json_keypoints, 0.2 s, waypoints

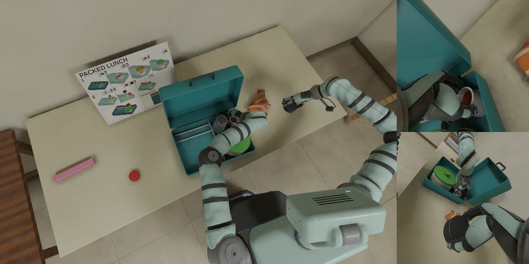R 533 -309 941, 0 0 -100, 43 91 0, 53, tips 13 9 105, 17 75 107, 4 74 106. L 591 -54 831, -1 3 -100, -91 -41 0, 36, tips 13 -12 105, 18 -61 105, 4 -61 105. Base. Camera 286 297 1823, 29 -15 -95, -33 -94 5
{"right": {"points": [533.8, -308.9, 1061.3, 517.8, -341.6, 941.3, 548.7, -275.8, 941.3], "thumb": [12.7, 9.1, 104.7], "index": [16.8, 74.6, 107.1], "middle": [3.8, 74.2, 105.7]}, "left": {"points": [592.2, -57.9, 950.7, 565.3, -65.9, 830.6, 616.6, -42.6, 830.8], "thumb": [13.1, -12.2, 104.6], "index": [18.5, -61.3, 105.3], "middle": [4.0, -61.0, 105.2]}, "base": [0.0, 0.0, 0.000]}

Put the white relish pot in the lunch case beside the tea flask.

{"right": {"points": [533.7, -308.8, 1061.4, 520.9, -334.6, 941.4, 545.4, -282.5, 941.4], "thumb": [14.5, 41.0, 96.7], "index": [15.3, 59.7, 107.0], "middle": [5.0, 55.2, 102.3]}, "left": {"points": [591.9, -57.7, 947.0, 571.6, -62.7, 827.0, 609.7, -45.3, 827.1], "thumb": [16.0, -45.3, 94.5], "index": [17.3, -41.5, 99.3], "middle": [4.2, -48.0, 101.2]}, "base": [0.0, -0.2, 0.000]}
